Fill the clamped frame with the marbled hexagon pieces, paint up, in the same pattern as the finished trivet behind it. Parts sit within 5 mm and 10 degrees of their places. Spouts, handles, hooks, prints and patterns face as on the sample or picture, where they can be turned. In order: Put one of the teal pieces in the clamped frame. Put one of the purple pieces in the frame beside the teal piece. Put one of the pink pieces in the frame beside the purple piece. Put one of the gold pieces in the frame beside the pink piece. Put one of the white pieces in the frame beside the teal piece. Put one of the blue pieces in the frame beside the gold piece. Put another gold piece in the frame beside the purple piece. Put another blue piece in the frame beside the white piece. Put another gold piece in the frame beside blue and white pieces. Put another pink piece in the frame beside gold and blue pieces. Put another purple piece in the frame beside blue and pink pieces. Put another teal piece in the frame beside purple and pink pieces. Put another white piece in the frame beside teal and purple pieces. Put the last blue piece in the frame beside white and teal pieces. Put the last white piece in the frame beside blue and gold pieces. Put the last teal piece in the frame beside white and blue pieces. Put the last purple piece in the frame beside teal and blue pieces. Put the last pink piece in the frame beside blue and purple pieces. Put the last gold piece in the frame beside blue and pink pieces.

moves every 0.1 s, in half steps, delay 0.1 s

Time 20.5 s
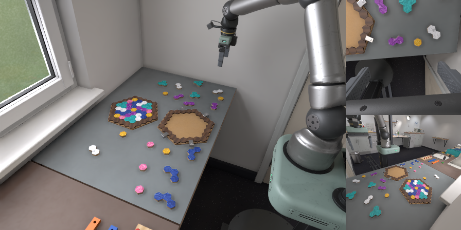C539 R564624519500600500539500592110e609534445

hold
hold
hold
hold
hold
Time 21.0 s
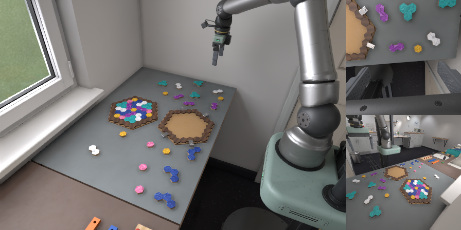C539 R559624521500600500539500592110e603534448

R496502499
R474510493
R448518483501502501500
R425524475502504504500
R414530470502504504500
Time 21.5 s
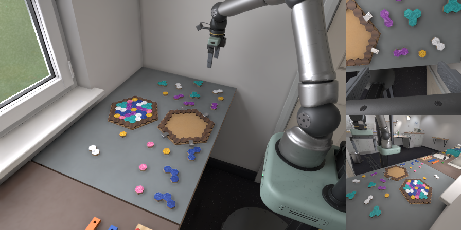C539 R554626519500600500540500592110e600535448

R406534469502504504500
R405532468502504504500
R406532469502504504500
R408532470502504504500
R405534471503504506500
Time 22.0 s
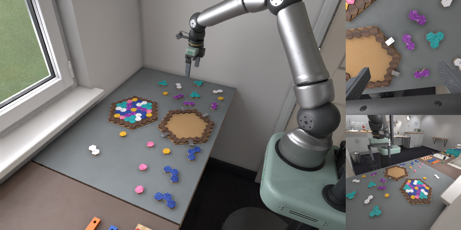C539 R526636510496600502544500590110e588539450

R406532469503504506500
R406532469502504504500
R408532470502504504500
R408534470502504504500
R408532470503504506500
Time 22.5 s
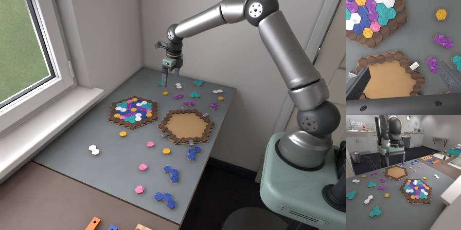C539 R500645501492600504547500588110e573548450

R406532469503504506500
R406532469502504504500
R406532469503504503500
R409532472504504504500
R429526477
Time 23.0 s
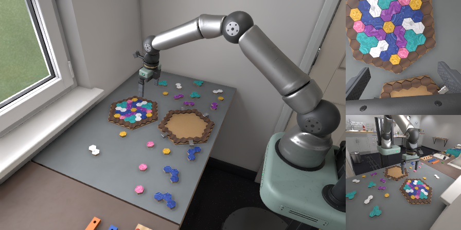C539 R474654493489599507551500586110e556561448

R452518484500502503500
R477508493
R493502499
hold
hold
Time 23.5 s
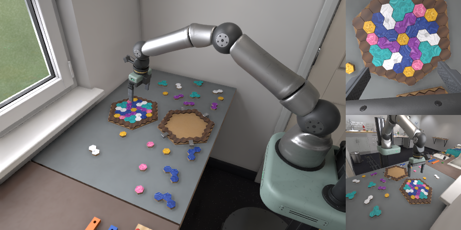C539 R465657490488599508552500585110e549570446

R522506515500500500462
R547516532499498499500
R566522546497498497500
R575526549498498496500
R579526553498498496500
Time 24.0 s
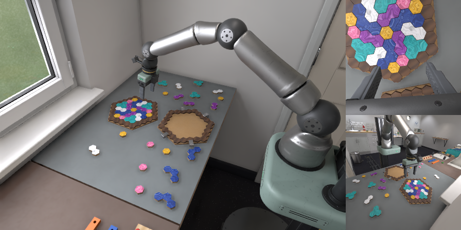C539 R476661497489599506551500586072e553568450

R581526554497498494500e542496540
R579528556
R579528556498498496500
R579526553497498494500
R579528553497498494500
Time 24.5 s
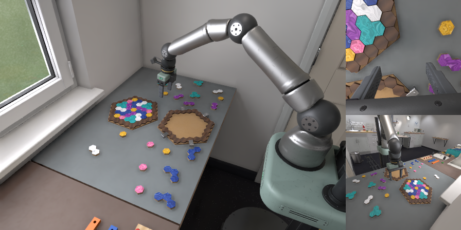C539 R498668513493600504549500587072e564566460

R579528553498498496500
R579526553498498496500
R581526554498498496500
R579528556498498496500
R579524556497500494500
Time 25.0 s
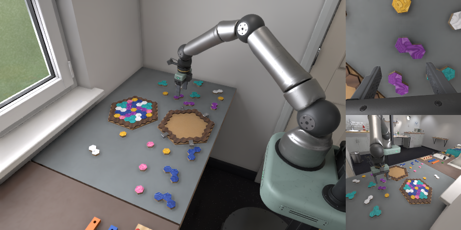C539 R518675526496600502548500588072e574569469

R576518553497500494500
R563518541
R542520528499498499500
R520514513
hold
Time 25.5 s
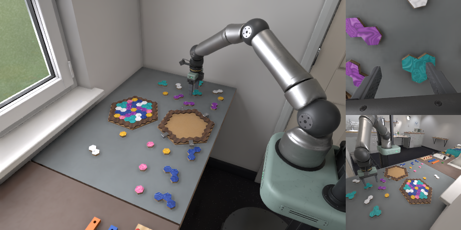C539 R536681538500600500547500588072e582574476

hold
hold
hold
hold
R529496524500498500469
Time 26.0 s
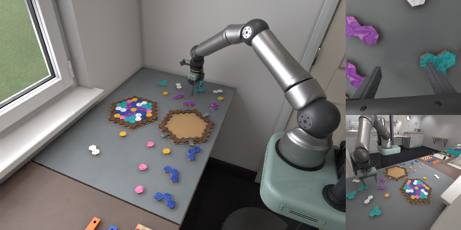C539 R537681539500600500547500588072e582575477

R559492548500496500500
R566498552500496500500
R550506537
R527506521
R510502509
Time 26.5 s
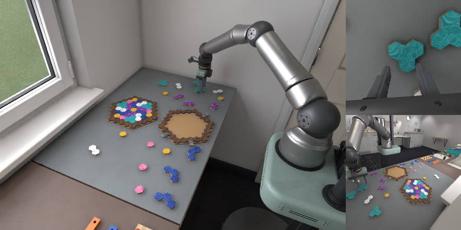C539 R550681549500600499544501590041e589578481

hold
hold
R500508500
R500518500
R500524500
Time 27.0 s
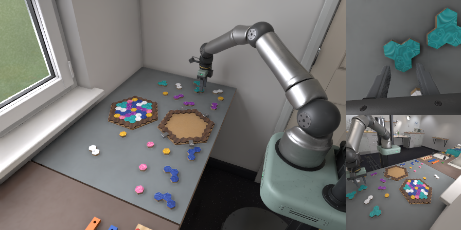C539 R550683549500600500544500590041e589579481

R499522499
R499512499
hold
R501500501500498500478
hold
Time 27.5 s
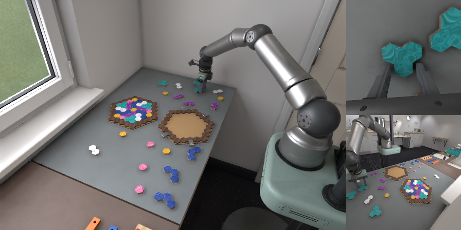C539 R550686549500600500544500590036e589581482

R500500500
hold
hold
hold
R500478500
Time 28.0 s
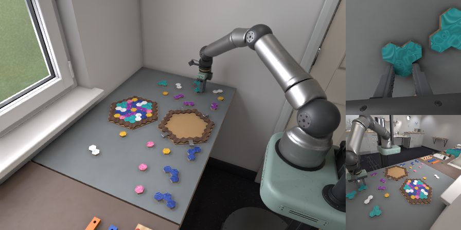C539 R550686549500600500544500590028e589581482

R498456496
R490456472500492500500
R479472443500480500500
R471484419500472500500
R466492404500468500500e498442466
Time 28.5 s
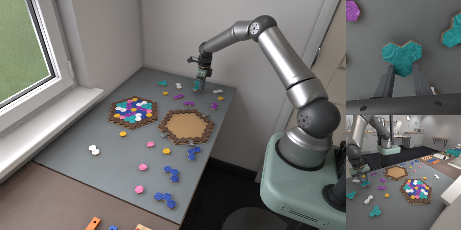C539 R547678541500600500534500594028e589572478

R464496397500466500500e496448466
R464498397500464500500
R464500397499464499500
R465500398499464499500
R464500397500466500500
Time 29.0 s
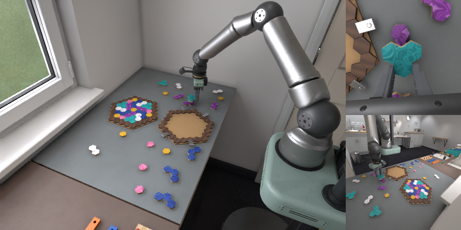C539 R537677513500600500501500600028e586558468

R465500398500466500500
R464500397497464500500
R464500397497464500500
R464500400500466500500
R464500397500466500500
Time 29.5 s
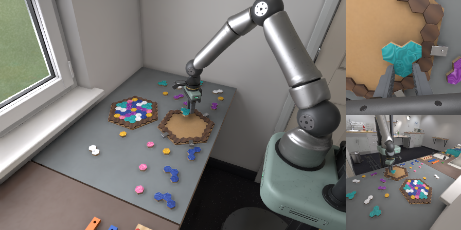C539 R527677484500600500468500595028e581550458

R464502397500464500500
R467508402500466500500
R472516423500474500500
R480520447499482499500
R490514475
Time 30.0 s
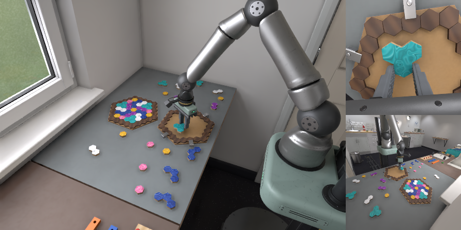C539 R519680459500600500442500581028e572547449

R497504492499498501500
hold
hold
R501502501
R501506501
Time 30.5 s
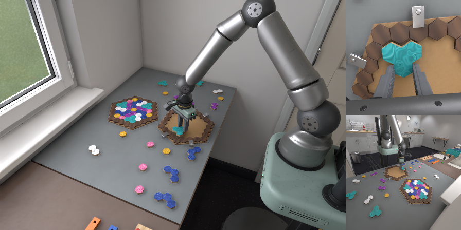C539 R518681457500600500440500580028e570548448

R501510501500498500500
R501510501
R500510503
R500510500
R497510497
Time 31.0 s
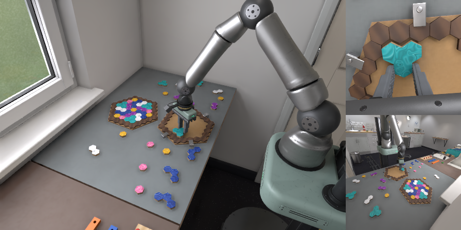C539 R518683458500600500439500580028e569550449

R497508494
R498506496
hold
hold
R500502500500500500510
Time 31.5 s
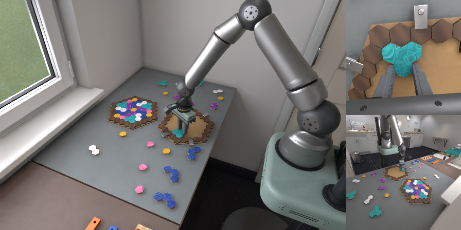C539 R518685457500600500439500580028e568551449

R500502500500500500506
hold
hold
hold
hold
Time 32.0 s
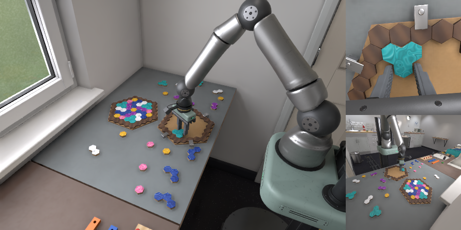C539 R518685457500600500439500580034e568551449

R500484500
R503472503500502500538
R518470522500512500500e530482506
R536476544500522500500e539484514
R554486565500532500500e543488518
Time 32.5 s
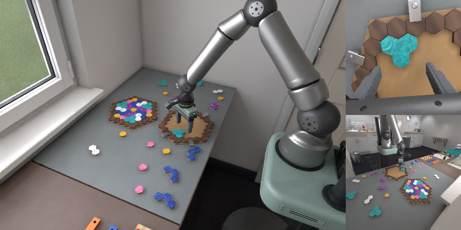C539 R520680460500600500444500583072e571548449

R563492576500538500500e542492522
R565498580500540500500e542496525
R565500580500540500500
R566500582500540500500
R566498582500540500500
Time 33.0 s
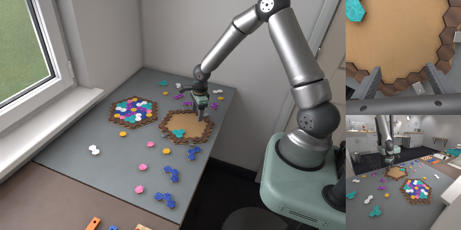C539 R536678479500600500474500597072e583546455

R566500582500540500500
R565502580501540499500
R566504582501540499500
R562508578500538500500
R551514563500530500500
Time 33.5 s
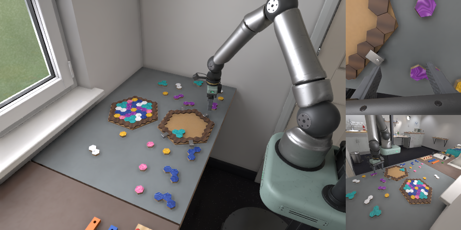C539 R556679504500600500516500599072e593548462

R533520541500520500500
R517514520500510500500
hold
hold
hold
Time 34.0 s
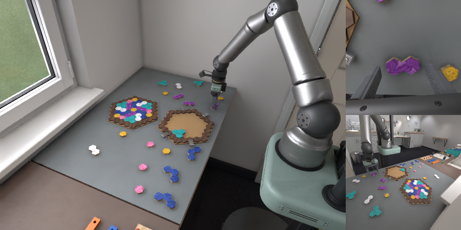C539 R562682512500600500529500596072e596552467

R499508499
R499516499
R499520499
R499520499
hold
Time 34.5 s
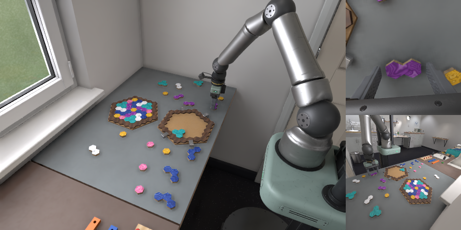C539 R562684512500600500529500596072e595554468

R501504501
hold
R500500500500502500478
hold
hold
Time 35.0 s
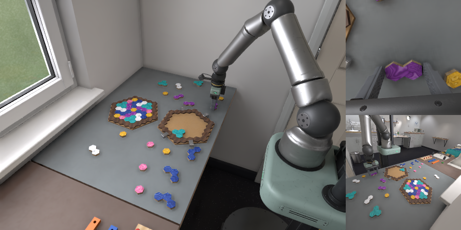C539 R562686511500600500529500596059e595555469

hold
hold
hold
R500478500
R497456497
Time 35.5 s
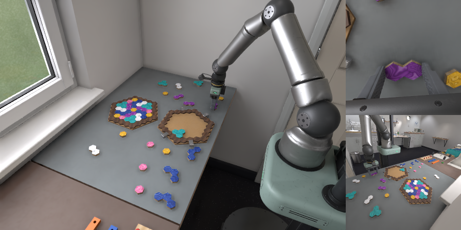C539 R562686511500600500529500596059e595555469

R483458480500512500500
R463472461500528500500
R445484445500540500500
R436492434500546500500
R433496431500548500500
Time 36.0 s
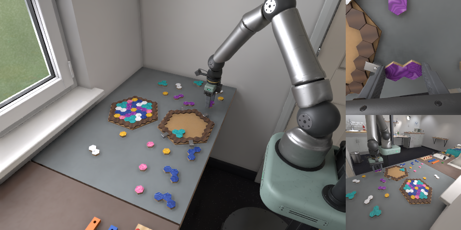C539 R553677502500600500551500586059e590547461

R431500430499548499500
R431500430499548499500
R431500430500550500500
R433500431500550500500
R433500431500548500500
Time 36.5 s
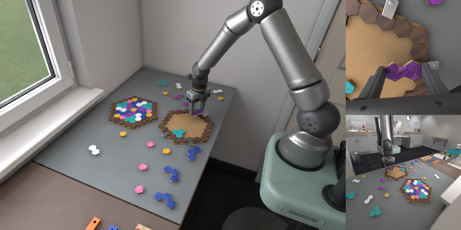C539 R534677482500600500584500554059e574545447

R433504431500548500500
R434508432500548500500
R448516447500538500500
R466520463499526501500
R484514482499514501500
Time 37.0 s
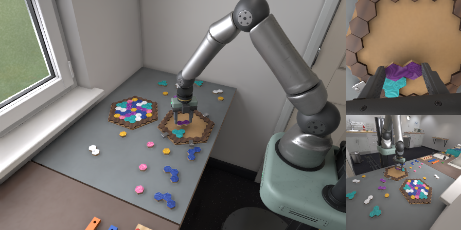C539 R518679466501600500599499516059e560547434

R494506495
hold
hold
hold
R499502501
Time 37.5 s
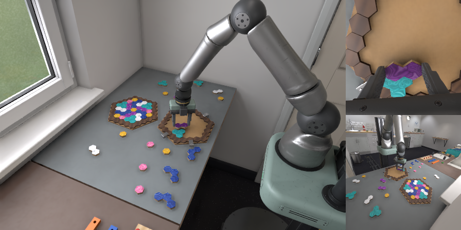C539 R516681464500600499599500512059e558548433

R500508503
R500510503
R499510501
R500512500
R500512497
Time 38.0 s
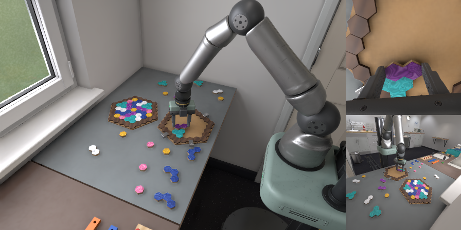C539 R516683465500600499599500512059e557550433

R501508496
hold
hold
R500500500500502500510
R500500500500502500506
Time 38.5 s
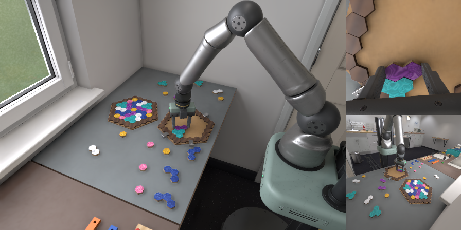C539 R516685464500600499599500512059e556551434

hold
hold
hold
hold
R500486500
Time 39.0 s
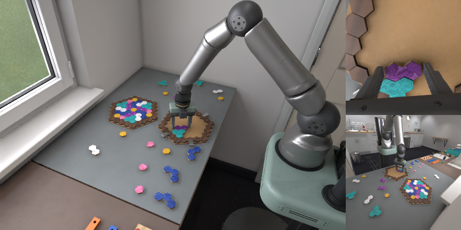C539 R516685464500600499599500511065e556551434

R497472494500498500477e514482494
R487470472500492500500e509480481
R475478447501486499500e500484467
R462486425501480499500e489488458
R458492413500476500500e484494453
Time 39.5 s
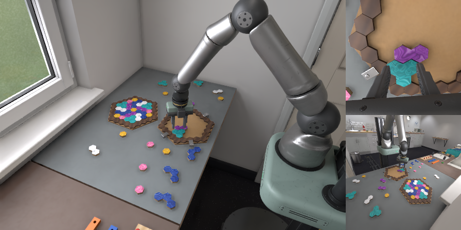C539 R512678456500600500598500519042e558547429

R454498405500474500500
R454500405500472500500
R453500406500474500500
R454500407500474500500
R454500405499474501500
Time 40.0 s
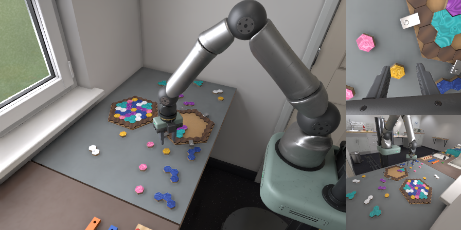C539 R500678430500600500591500542042e553547416

R454500405499474501500
R453500406500474500500
R453500406500474500500
R454500407500474500500
R454500407500474500500
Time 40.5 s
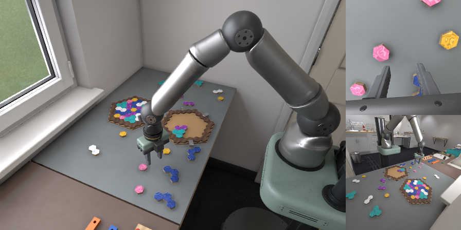C539 R487678404500600500577500564042e547550403

R454504405500474500500
R456508409500476500500
R465516428499480501500
R476520452499486501500
R488512478
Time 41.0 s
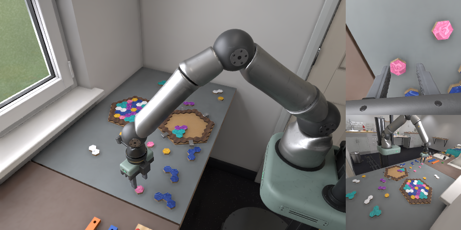C539 R477680382500600500562500578042e541558392

R497504492
hold
R499500501500500500500
hold
R500502500500502500500
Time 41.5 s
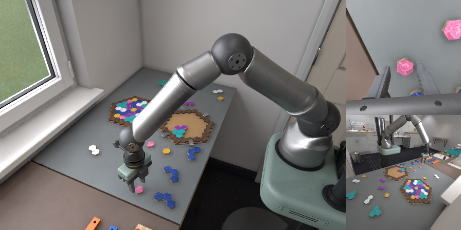C539 R475681379500600500560500580042e540560391

R504508501500516500500
R507516501500528500500
R504520501500522500500
R503522500
R501514499
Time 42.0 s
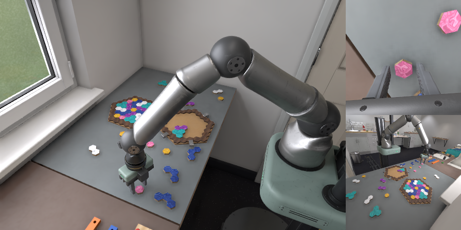C539 R476685379500600500571500570042e539561389

hold
hold
R499500501500500500478
hold
R500500500
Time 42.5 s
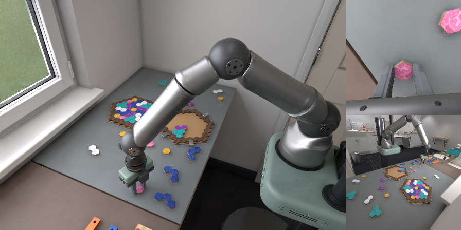C539 R476686379500600500571500570028e538562389

hold
hold
hold
R500478500
R502456504500498500500
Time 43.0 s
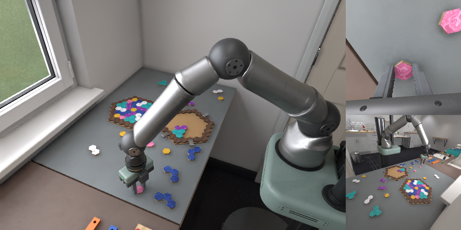C539 R476686379500600500571500570028e538562389

R511458529500496500500
R520472559500492500500
R528484585500488500500e518472560
R535492599500486500500
R533496606500486500500
